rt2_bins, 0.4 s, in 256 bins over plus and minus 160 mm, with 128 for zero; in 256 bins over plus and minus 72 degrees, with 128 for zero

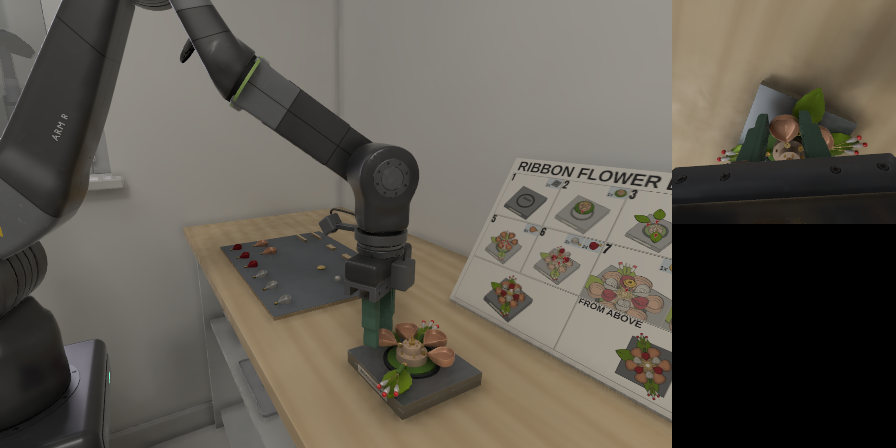R 529 -192 51, 0 0 -100, 88 48 0, 32. Base. Camera 247 -601 346, 45 85 -27, 88 -47 -1

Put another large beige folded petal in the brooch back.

0 128 128 127 128 128 128 146 128 128 128
